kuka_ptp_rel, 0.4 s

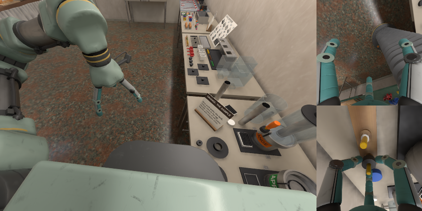R joints 120 116 -144 62 -102 64 67, 98 -765 863, 11 -4 -99, 71 70 5, 34, tips 0 -27 146, 22 12 146, -20 11 147. L joints 99 44 -71 132 -115 131 -46, 337 182 1222, 0 0 -100, 0 -100 0, 142, tips 0 82 147, 71 -41 147, -71 -41 147. Torso joints 500. Base. Camera 96 5 1526, 59 6 -81, 10 -100 0

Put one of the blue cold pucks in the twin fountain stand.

R: PTP_REL {A1 -12.77, A2 -1.15, A3 13.84, A4 5.54, A5 -0.37, A6 5.58, A7 -0.81}
R: GRIP(45.7)
R: SET_thumb({thumb_x 0.0, thumb_y -2.0, thumb_z 0.0})
R: SET_index({index_x 3.8, index_y 2.8, index_z 0.2})
R: SET_middle({middle_x -5.5, middle_y 3.2, middle_z -0.1})
